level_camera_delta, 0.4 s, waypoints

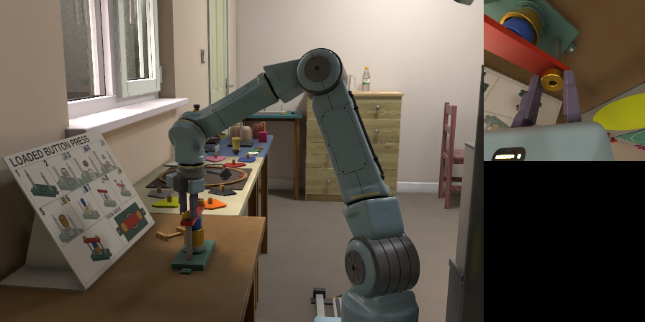R -122 349 1143, 0 100 0, 68 0 -73, 29. Camera 491, 0 19 98, 100 1 0

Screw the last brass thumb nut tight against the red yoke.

R486500496499601501494
